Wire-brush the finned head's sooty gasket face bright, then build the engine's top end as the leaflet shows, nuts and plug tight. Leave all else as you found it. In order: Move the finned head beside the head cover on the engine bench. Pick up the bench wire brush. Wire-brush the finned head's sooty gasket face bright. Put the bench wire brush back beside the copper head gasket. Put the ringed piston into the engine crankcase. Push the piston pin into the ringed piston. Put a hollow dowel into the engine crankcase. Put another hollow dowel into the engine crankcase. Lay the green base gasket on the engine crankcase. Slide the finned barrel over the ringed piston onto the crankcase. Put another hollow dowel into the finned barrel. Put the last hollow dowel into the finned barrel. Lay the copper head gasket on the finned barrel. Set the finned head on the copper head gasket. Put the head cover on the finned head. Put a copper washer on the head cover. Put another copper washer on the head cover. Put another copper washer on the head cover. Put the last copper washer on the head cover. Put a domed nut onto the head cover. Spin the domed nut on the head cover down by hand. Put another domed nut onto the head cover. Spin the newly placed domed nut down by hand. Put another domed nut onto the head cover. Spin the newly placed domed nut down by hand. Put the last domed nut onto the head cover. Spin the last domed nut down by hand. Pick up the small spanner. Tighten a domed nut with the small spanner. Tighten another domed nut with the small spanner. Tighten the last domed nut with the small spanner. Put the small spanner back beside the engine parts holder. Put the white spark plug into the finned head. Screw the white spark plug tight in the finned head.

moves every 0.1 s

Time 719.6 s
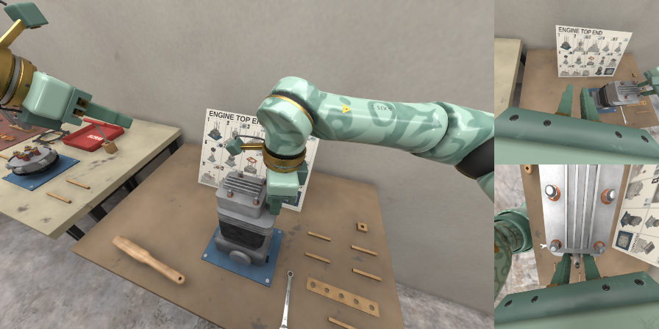C541 R514582311500600500505500600023e585534302 L442540330540570558582500443016e368534259 E500541

R498500500500499500500
R500499500500499500500
R500499500
hold
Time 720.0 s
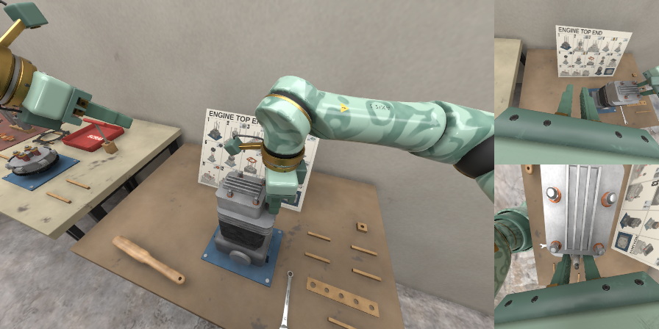C541 R513582311500600500504500600023e584534302 L442540330540570558582500443016e368534259 E500541

R500500499500500500477
hold
hold
hold
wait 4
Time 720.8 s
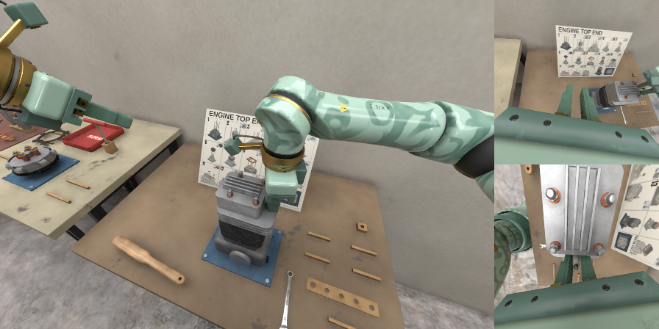C541 R513582311500600500504500600015e584534302 L442540330540570558582500443016e368534259 E500541

R500500498500507500500
R500500498500514500500
R500500497500517501500
R500500497500517501500
